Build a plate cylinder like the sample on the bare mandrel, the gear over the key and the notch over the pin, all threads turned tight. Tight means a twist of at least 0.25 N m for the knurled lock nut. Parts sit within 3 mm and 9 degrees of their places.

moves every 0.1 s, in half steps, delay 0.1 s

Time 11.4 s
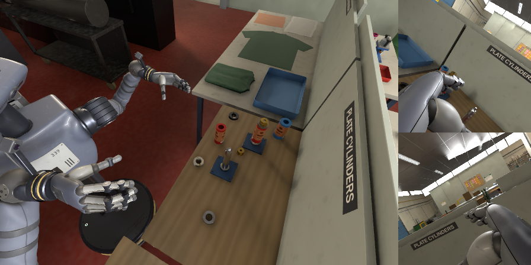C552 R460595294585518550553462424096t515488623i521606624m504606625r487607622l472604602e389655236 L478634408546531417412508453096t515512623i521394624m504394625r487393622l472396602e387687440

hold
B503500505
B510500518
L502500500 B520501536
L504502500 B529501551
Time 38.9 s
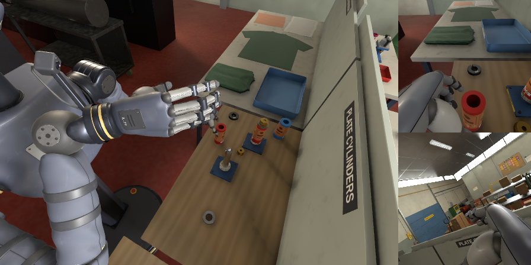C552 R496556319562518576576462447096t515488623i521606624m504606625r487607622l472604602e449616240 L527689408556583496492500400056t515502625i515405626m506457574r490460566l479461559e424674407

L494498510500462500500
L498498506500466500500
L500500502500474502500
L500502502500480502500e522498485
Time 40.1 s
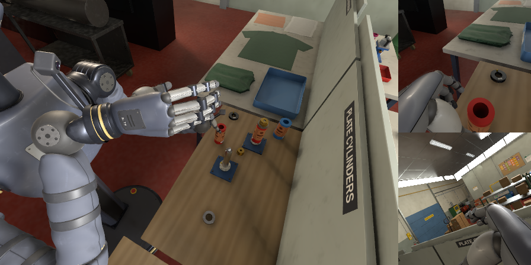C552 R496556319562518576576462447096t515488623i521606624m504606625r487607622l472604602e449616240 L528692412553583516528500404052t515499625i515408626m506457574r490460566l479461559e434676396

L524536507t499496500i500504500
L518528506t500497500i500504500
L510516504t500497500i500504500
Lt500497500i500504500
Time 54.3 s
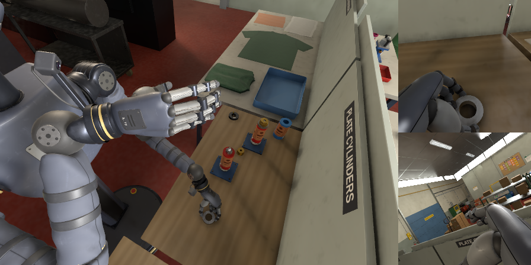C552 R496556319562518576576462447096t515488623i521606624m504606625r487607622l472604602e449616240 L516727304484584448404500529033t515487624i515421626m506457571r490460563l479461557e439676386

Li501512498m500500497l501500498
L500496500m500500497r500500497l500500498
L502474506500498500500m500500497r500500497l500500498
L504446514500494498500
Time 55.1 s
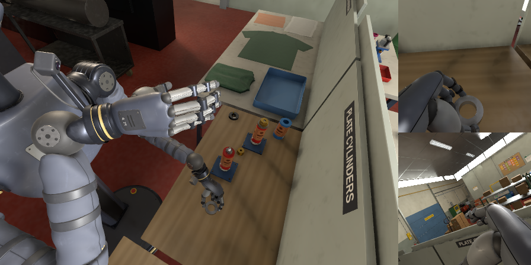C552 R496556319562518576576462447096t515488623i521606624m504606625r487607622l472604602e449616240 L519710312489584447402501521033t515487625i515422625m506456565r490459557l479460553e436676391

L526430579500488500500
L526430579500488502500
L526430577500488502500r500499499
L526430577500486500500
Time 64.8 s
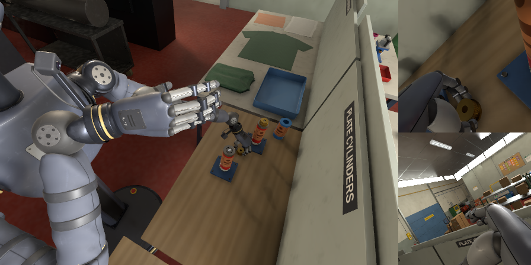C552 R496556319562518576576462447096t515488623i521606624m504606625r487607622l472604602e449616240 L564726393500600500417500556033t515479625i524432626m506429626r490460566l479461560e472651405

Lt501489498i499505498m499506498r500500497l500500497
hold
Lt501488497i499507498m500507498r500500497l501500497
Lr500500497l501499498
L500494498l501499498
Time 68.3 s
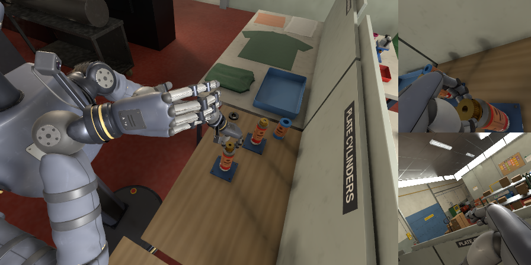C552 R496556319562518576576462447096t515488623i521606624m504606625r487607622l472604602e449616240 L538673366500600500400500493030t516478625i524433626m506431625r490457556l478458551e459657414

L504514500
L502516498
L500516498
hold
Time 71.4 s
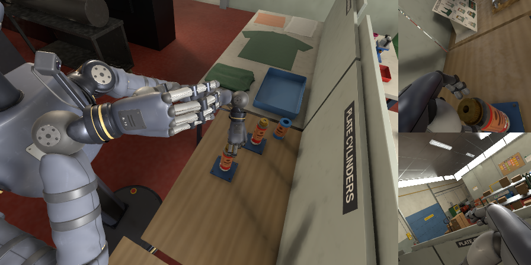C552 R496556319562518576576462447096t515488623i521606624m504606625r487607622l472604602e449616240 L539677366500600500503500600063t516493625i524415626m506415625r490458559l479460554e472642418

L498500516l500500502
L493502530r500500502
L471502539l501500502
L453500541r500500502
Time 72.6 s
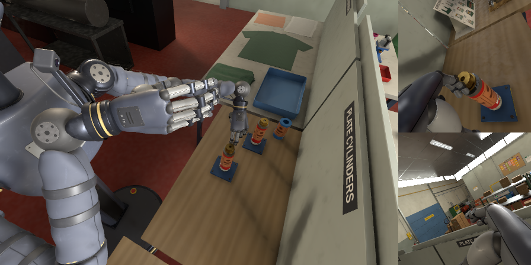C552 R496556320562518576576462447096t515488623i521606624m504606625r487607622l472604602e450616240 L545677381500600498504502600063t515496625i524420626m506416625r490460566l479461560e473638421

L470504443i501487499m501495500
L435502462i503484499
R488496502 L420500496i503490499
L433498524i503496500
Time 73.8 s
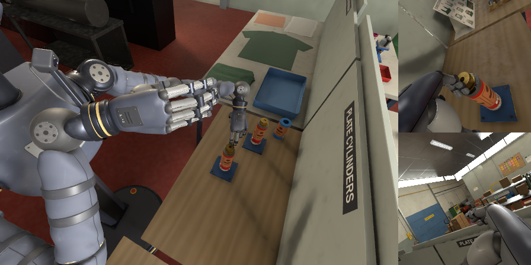C552 R496556320562518576576462447096t515488623i521606624m504606625r487607622l472604602e450616240 L545677381500600499504501600064t515496625i524420626m506415625r490460566l479461560e473638421

R496498492 L470506443i500487500m501497500
L435502462i503484500m502497500
L420500494i503489499
L433500524i503496499
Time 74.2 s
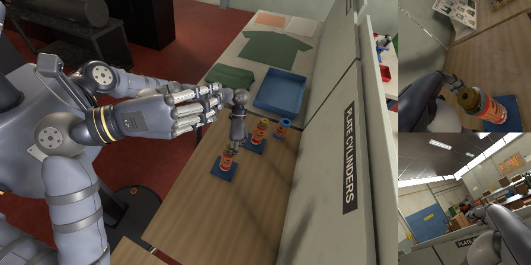C552 R496556318562518576576462447096t515488623i521606624m504606625r487607622l472604602e449617240 L539678371500600500503500600072t516496625i523407625m506411626r490460566l479461560e472641420

L463504543i501503500
L497504550i501506501
L533502541m499505499
L559502530m497507499
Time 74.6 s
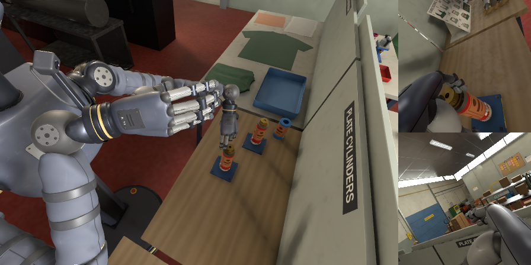C552 R496556319562518576576462447096t515488623i521606624m504606625r487607622l472604602e449616240 L532678379500600499504501600074t515496625i524409625m510406625r490460566l479461560e464641428

L574502504m495506500
L583502478m492504500
L559510448m494496501
L520510435i499493499m496496501
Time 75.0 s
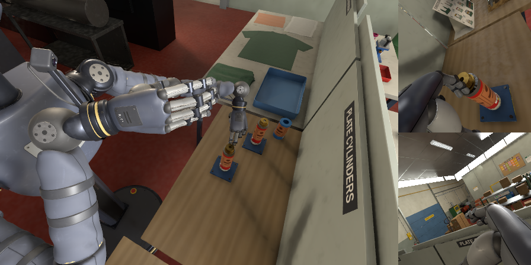C552 R495556320562518576576462447096t515488623i521606624m504606625r487607622l472604602e449616240 L544678381500600499504501600064t515496625i524419626m507415625r490460566l479461560e472638421

L470506441i500487499m499497501
R488496494 L439502456i502483499m501497500
L445498465i505489499
L477494467
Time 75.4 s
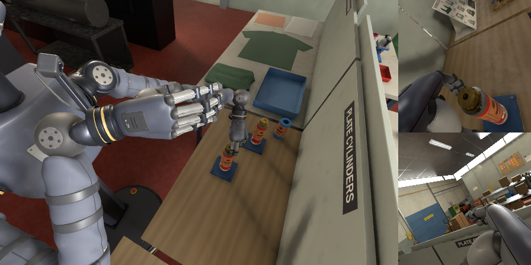C552 R495556318563518576576462447096t515488623i521606624m504606625r487607622l472604602e449617240 L539678369500600500503500600072t516496625i523407625m506411625r490460566l479461560e471642419

R504502504 L499498474i501503500
Li500505501
hold
hold
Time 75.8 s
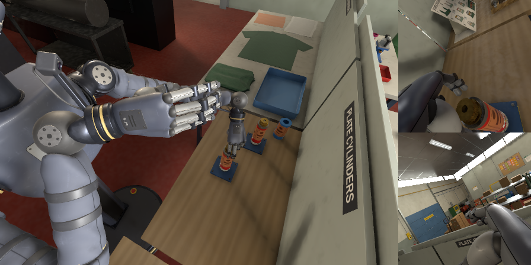C552 R497557318562518576576462447096t515488623i521606624m504606625r487607622l472604602e449617240 L539679366500600500503500600071t515496625i524410625m506411625r490460566l479461560e471643418

hold
hold
R502500500
L502500502
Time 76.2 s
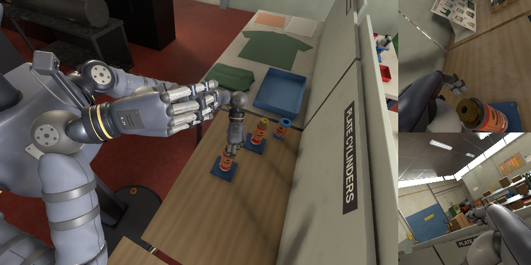C552 R496556319562518576576462447096t515488623i521606624m504606625r487607622l472604602e449617240 L538678366500600500503500600071t515496625i524410626m506411625r490460566l479461560e471643418

hold
hold
L498500500
hold
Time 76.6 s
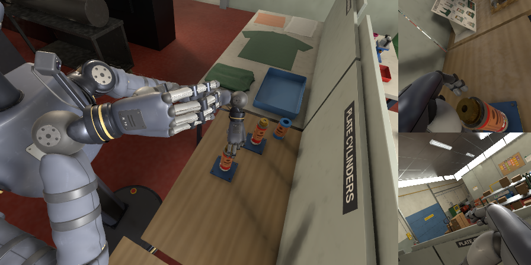C552 R496556319562518576576462447096t515488623i521606624m504606625r487607622l472604602e449616240 L538678366500600500503500600071t515496625i524410626m506411625r490460566l479461560e471643418

L500502508
L501502524
L487502534
L461502537
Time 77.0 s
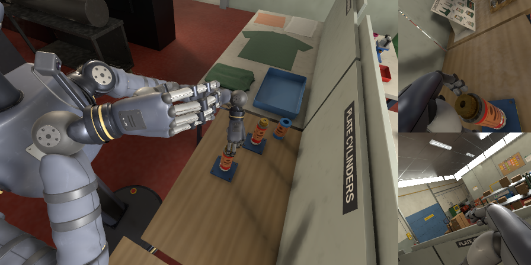C552 R496556318562518576576462447096t515488623i521606624m504606625r487607622l472604602e449616240 L538678369500600500503500600071t515496625i524410626m506411625r490460566l479461560e471642419

L455500541
L475500549
L509500550m500507500
L545500541m499510500
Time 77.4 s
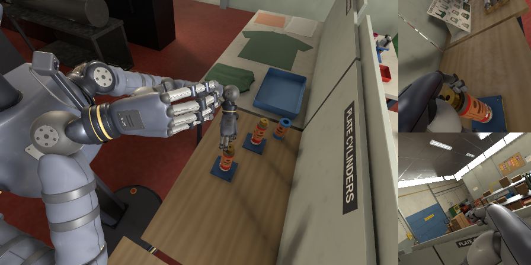C552 R495556318562518576576462447096t515488623i521606624m504606625r487607622l472604602e449616240 L531679378500600499504501600074t515496625i524410626m508404625r490460566l479461560e464642428

L571500520m497511500
L580502492m494506500
L563508462m494499501
L531508443m497497501
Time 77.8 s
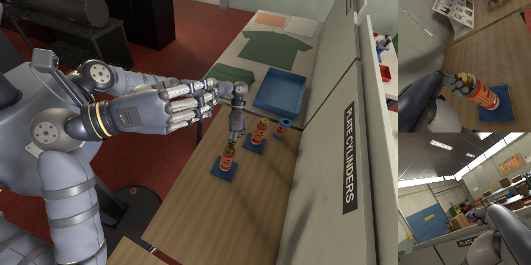C552 R496556320562518576576462447096t515488623i521606624m504606625r487607622l472604602e450616240 L545678381500600499504501600064t515496625i524419626m506416625r490460566l479461560e474638419

L490504430i500490499m500496500
L450500423i501485499m501496500
L440498438i502485499
L465494473i502496500
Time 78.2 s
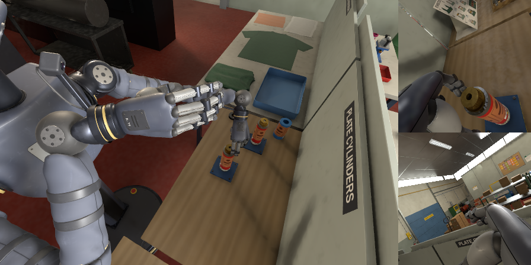C552 R497557318562518576576462447096t515488623i521606624m504606625r487607622l472604602e449617240 L541679368499600500503500600070t516496625i523409625m506412625r490460566l479461560e473642417

Li501502501
hold
L504504500i500503500
L500500498500478500500t499496500i500503500m500505500
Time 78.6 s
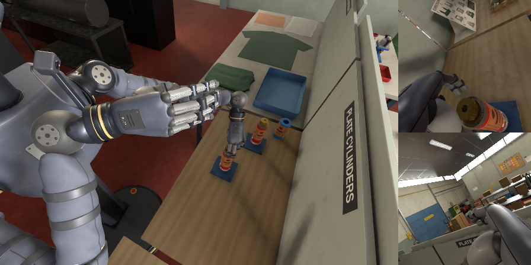C552 R496557319562518576576462447096t515488623i521606624m504606625r487607622l472604602e449616240 L539679367500600500503500600071t516496625i524410626m506411626r490460566l479461560e471643418

L496498498500442500500i500503500e463510537
L496498500500416500500i500504500m500505500
L498498502500408500500t500497500i500504500m500505500
L500500500500406500500t500497500i500504500m500505500
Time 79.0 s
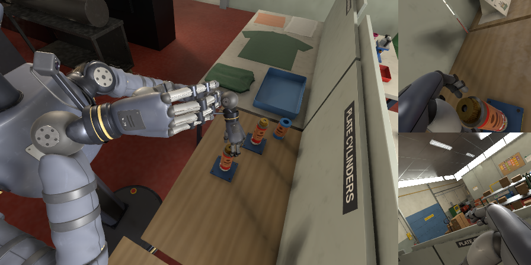C552 R496556319562518576576462447096t515488623i521606624m504606625r487607622l472604602e449616240 L538678367500600500451500587062t515492625i524414626m506417626r490460566l479461560e462645426

L500500498500406500500t500497500i500504500m500505500e464526507
L500500496500406500500t500496500i500504500m500505500
L500500496500406500500t500496500i500505500m500505500
L500500500500404500500t500496500i500505500m500505500
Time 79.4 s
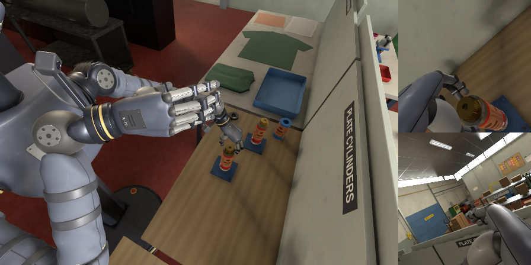C552 R496556319562518576576462447096t515488623i521606624m504606625r487607622l472604602e449617240 L538678366500600500410500543053t515489625i524418626m506423626r490460566l479461560e457650426

L500500500500404500500t500496500i500505500m500506500
L500500500500406500500t500496500i500505500m500505500
L500502498502406502500t500496500i500506500m500506500
L500500498502426502500t500496500i500506500m500501500
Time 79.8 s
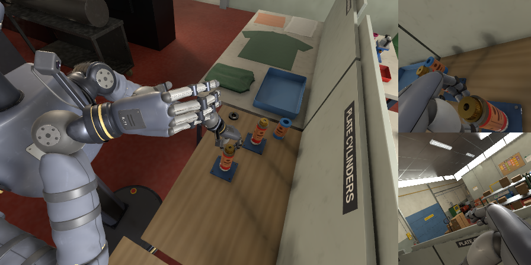C552 R496556319562518576576462447096t515488623i521606624m504606625r487607622l472604602e450616240 L538678367501600499403501475042t515484625i524425626m506429626r490460566l479461560e458658414

L498500496502462502500t500495500i500506500
Lt500495500i500506500
Lt500495500i500501500
Lt500494499
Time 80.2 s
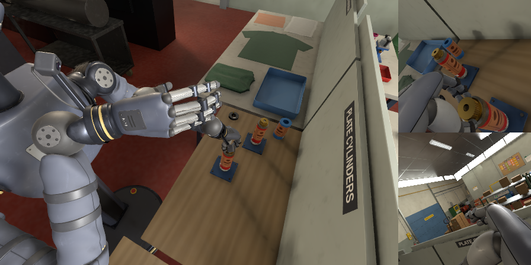C552 R496556319562518576576462447096t515488623i521606624m504606625r487607622l472604602e450616240 L539678366501600500413500451035t515479625i524429626m506429626r490460566l479461560e461661404

Lt500494499
L500500500500524500500t500498499i499505499m500502499
L500500500500566500500t500495499i499508498m500505498r500499498l500500499
L500500502500596500500t501494499r500500497l501500497
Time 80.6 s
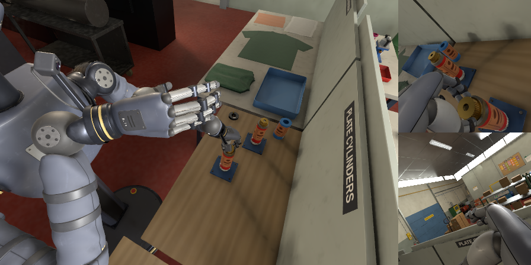C552 R496556318562518576576462447096t515488623i521606624m504606625r487607622l472604602e449616240 L538678366500600500407500463032t515476624i524428626m506429626r490460566l479461560e460661406

L498500502500606500500t500493499
L496500500498608500500r500500497l501500497
L498500498498608500500r500500497l500500497
L498498498498606500500t499494499
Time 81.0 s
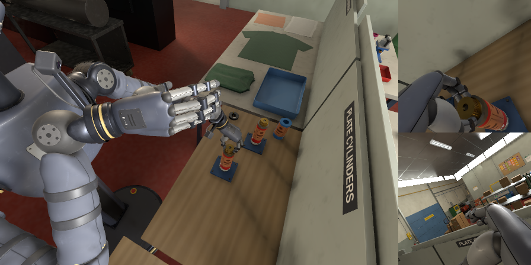C552 R496556319562518576576462447096t515488623i521606624m504606625r487607622l472604602e449617240 L538678366500600500408500539031t516475624i524429625m506429625r490460562l479461556e457653423

L498498500498606500500r500500497l500499498e528462511
L498498500498608500500
L498498500498608500500
L498498498498608500500r500499499l500499499
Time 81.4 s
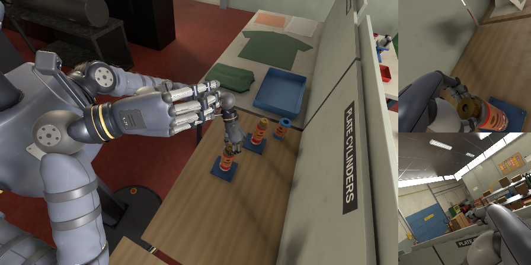C552 R496556319562518576576462447096t515488623i521606624m504606625r487607622l472604602e449616240 L539678366500600500463500593031t516476624i524430625m506429625r490460559l479460554e462644427

L498498500500606500500
L500498500500606500500i500504499r500499499l500499499
L502500500500606500500
L502498498500584500500t496493498i500502500r499499499
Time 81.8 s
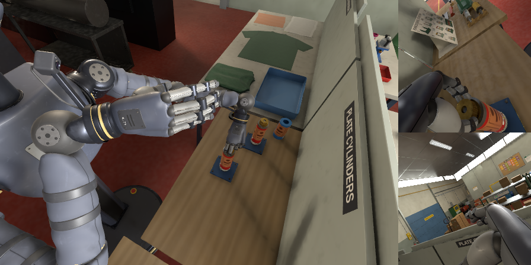C552 R496556319563518576576462447096t515488623i521606624m504606625r487607622l472604602e449616240 L538678367500600500540500592030t518476625i524432625m506429625r490459558l478459553e477639414

L502498498500542500500
Lt492493498i500501500r500499499
hold
hold
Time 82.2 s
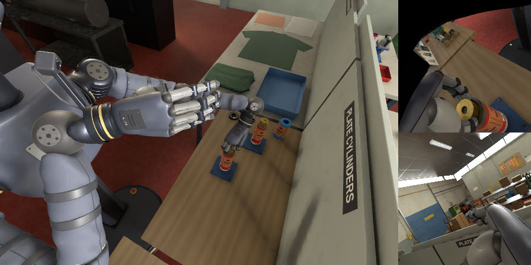C552 R496556319562518576576462447096t515488623i521606624m504606625r487607622l472604602e449616240 L538678367499600499564501577031t516477624i524432625m506430625r490458558l478459552e484634406

Lt498496499i500501500m500502500
L502500496502494498500t501500500i499500500m500501500
L502500496502478498500t501501500i500498500m500498500
L500500498500458500500t501502500i500497500m500497500
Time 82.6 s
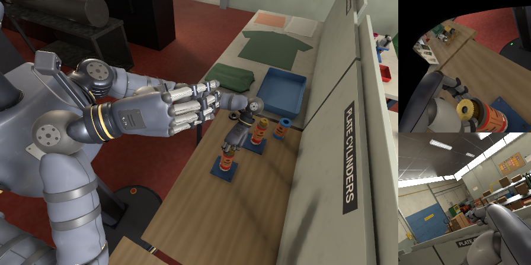C552 R496556319562518576576462447096t515488623i521606624m504606625r487607622l472604602e449616240 L538678366500600500561500579032t517478624i524432625m506430625r490458557l478459552e483634406

L500500500500438500500t500503500i500496500m500495500
L500500502500424500500i500496500m500497500
L498500502500418500500t500502500
L498500500500418500500t499501500i500497500r500501502l500500502
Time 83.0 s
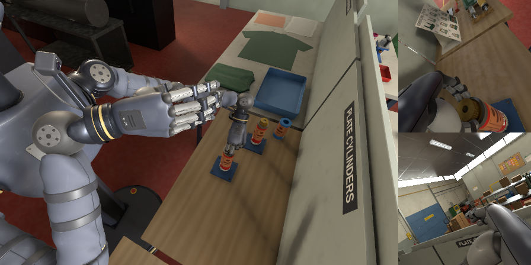C552 R496556319562518576576462447096t515488623i521606624m504606625r487607622l472604602e449616240 L538678366499600500518500598040t517481624i524427625m506425625r490458557l478459552e476639415

L500498500500418498500r500503503l500500503
L500498500500424498500m500499500r500501506l500500503
L500498498498452500500t499500500l500500503
L500500498498482500500l501502503
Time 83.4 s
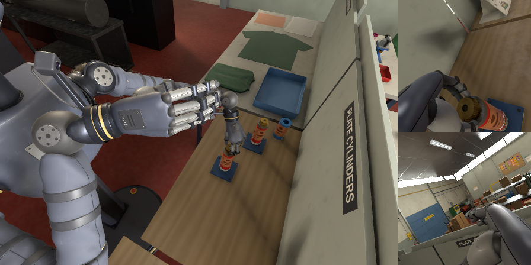C552 R496556319562518576576462447096t515488623i521606624m504606625r487607622l472604602e449616240 L538678366500600500462500593042t516482624i524425625m506425625r490460562l478459555e465643426

Lr500500502l501502503
Lr500500502l501501503
hold
Lr500500501l500500501
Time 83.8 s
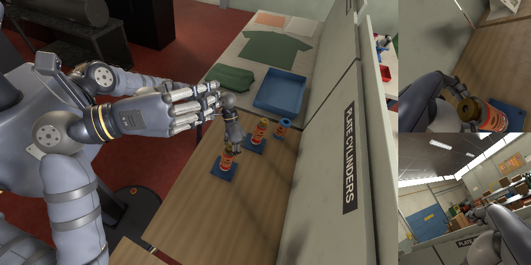C552 R496556319562518576576462447096t515488623i521606624m504606625r487607622l472604602e449616240 L539678366500600500459500591042t515482624i524425625m506424625r490460565l479461559e463643427

Lt500495500i500505500m500505500
hold
Lt500495500m500505500
Lt500496500i500505500m501500500
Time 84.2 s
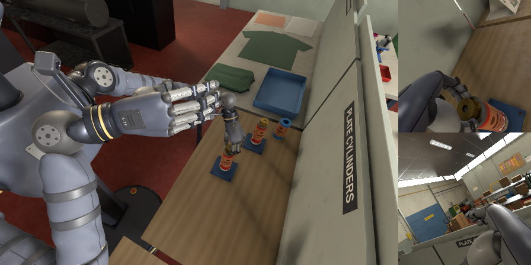C552 R496556319562518576576462447096t515488623i521606624m504606625r487607622l472604602e449616240 L538678366500600500459500591034t516478624i524429625m506428625r490460566l479461560e463643427

L500500500500512500500t499501500
L500500502500530500500t499500500i499500500m500501500
L500500500500544500500t500487497i499505499m499507498r500500499l500500499
L500500500500550500500t502474493i498512497m499513496r500500497l500500497
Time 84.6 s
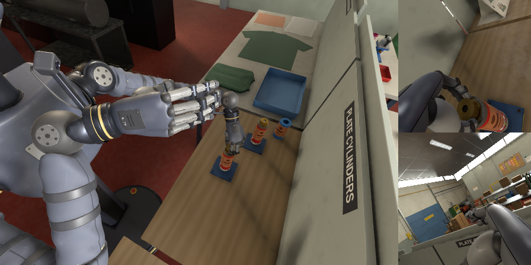C552 R496556319562518576576462447096t515488623i521606624m504606625r487607622l472604602e449616240 L538678366500600500477500597033t515477624i523430626m506429625r490460566l479461560e466643424

L500500500500550500500t503466488i498518495m499516494l501500497
L500498500500550500500r500500497
L500498498500550500500t499467487i498518494m501516494r500500497l501499498
L500498498500550500500t498468488l500500498
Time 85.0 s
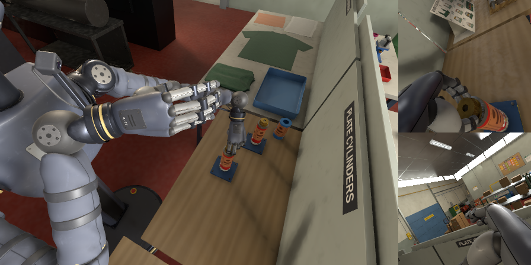C552 R496556319562518576576462447096t515488623i521606624m504606625r487607622l472604602e449616240 L539678367500600499510501600029t520474624i523431625m504431625r490460562l479461557e472641420

L498498498502550500500t496468487r500500497l500500498
L498498498502550500500t495468488r500500497l500500498
L498498498500552500500
L496498498500552500500t493468488m500514495r499499498l500499498
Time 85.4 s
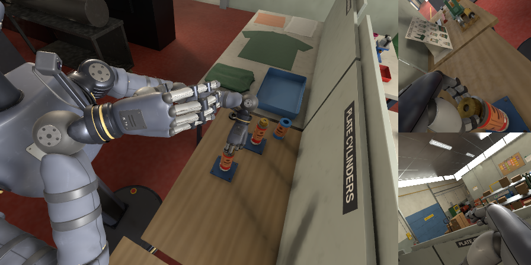C552 R496556319562518576576462447096t515488623i521606624m504606625r487607622l472604602e449616240 L539678366500600500549500587028t522475624i523431625m505433625r491460559l479460554e481636409

L496498498500540500500
L496498500500522500500t490467487m501512495r500499498l500499498
hold
Lt487467487r500499499l500499499
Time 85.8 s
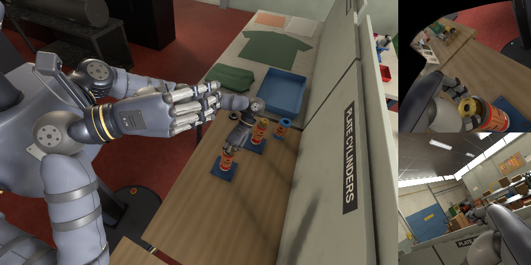C552 R496556319562518576576462447096t515488623i521606624m504606625r487607622l472604602e449616240 L539678366500600499564501577027t523475624i523431625m504434624r490459557l478459552e484634405

hold
Lt495483496i500509498m501506498
L494498500502502500500t501500500i500501500m500501500r500501500l500501500
Lt500501500i500499500m500499500
L496500502t500502500i499497500m500497500
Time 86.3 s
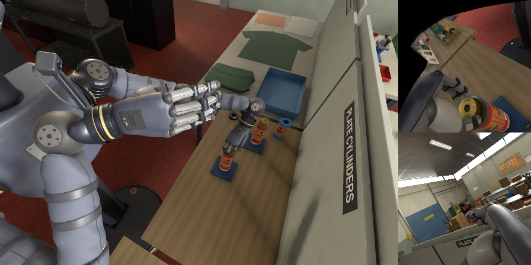C552 R496556319562518576576462447096t515488623i521606624m504606625r487607622l472604602e449616240 L539678366500600500564500577030t524477625i523431625m504433625r490459556l478459551e484634405

Lt500502500i500495500m500496500
Lt498506500i500494500m500493500r500500502l501500502
Lt495505500i501497500m501494500r500499504l501500503
Lt493503500r500501505l500501503
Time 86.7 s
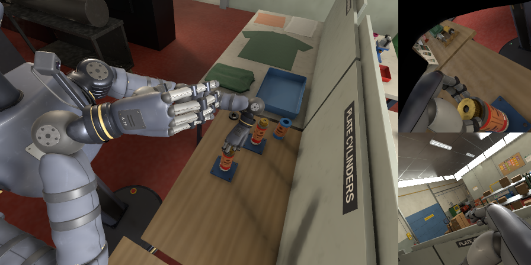C552 R496556319562518576576462447096t515488623i521606624m504606625r487607622l472604602e449616240 L539678366500600500564500577040t523481625i523425625m504427625r490459557l478460552e484634405

Lm501498500r500501503l500501505
Lt496499499m501499500r500501505
Lr500499504l501501504
L500500498t499500500l501500502
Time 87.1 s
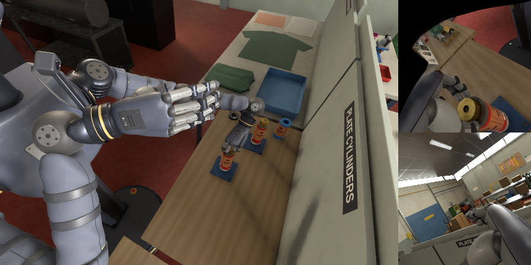C552 R496556319562518576576462447096t515488623i521606624m504606625r487607622l472604602e449616240 L539678366500600500564500577043t516482624i524425625m506424625r490460563l478461557e484634405

Lr500500502
Ll500500501
hold
hold
L500490500500486500500t500508500i500491500m500492500
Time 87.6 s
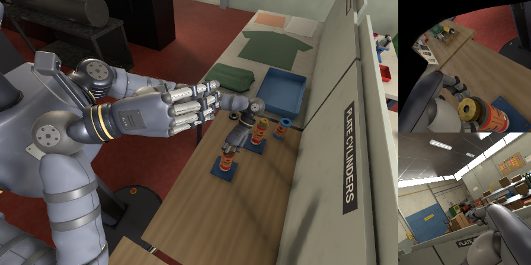C552 R496556319562518576576462447096t515488623i521606624m504606625r487607622l472604602e449616240 L539678366500600500564500577043t515483625i524425625m506424625r490460566l479461560e484634405

L500480500500470502500t500513500i500486500m500487500
L500470502502464504500
L498464500504466508500
L490460500504466512500
